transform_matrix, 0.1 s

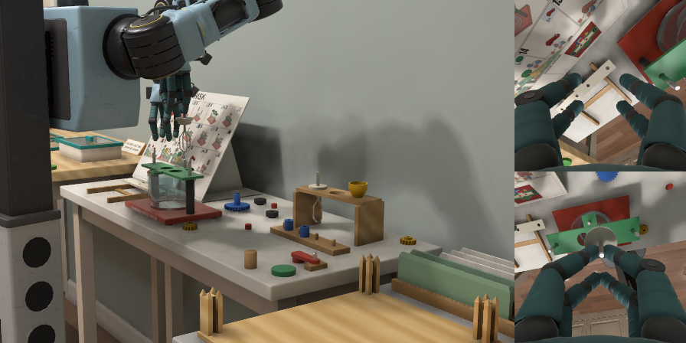R 360 70 258, 0 -2 -100, -37 -93 1, 0, tips 18 -7 131, 19 10 131, -19 5 130, -19 -5 130. L 459 239 171, 0 0 -100, -82 -57 0, 41, tips 18 29 131, 19 -28 131, -19 -29 131, -19 29 131. Base. Camera -755 -1329 430, 69 70 -18, 71 -70 0
right matrix: 0.927 -0.374 0.004 0.360 -0.374 -0.927 -0.015 0.070 0.010 0.013 -1.000 0.258; gripper: 0.000; thumb: 0.018 -0.007 0.131; index: 0.019 0.010 0.131; middle: -0.019 0.005 0.130; ring: -0.019 -0.005 0.130
left matrix: 0.566 -0.824 0.004 0.459 -0.824 -0.566 0.001 0.239 0.001 -0.004 -1.000 0.171; gripper: 0.041; thumb: 0.018 0.029 0.131; index: 0.019 -0.028 0.131; middle: -0.019 -0.029 0.131; ring: -0.019 0.029 0.131
base: 0.000 0.000 0.000

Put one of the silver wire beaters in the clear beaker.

right matrix: 0.974 -0.224 0.005 0.344 -0.224 -0.974 -0.003 0.113 0.005 0.002 -1.000 0.252; thumb: 0.018 0.009 0.123; index: 0.019 -0.016 0.117; middle: -0.019 -0.015 0.118; ring: -0.019 0.014 0.118
left matrix: 0.566 -0.825 0.004 0.459 -0.825 -0.566 0.001 0.239 0.001 -0.004 -1.000 0.171; thumb: 0.018 0.029 0.132; index: 0.019 -0.029 0.131
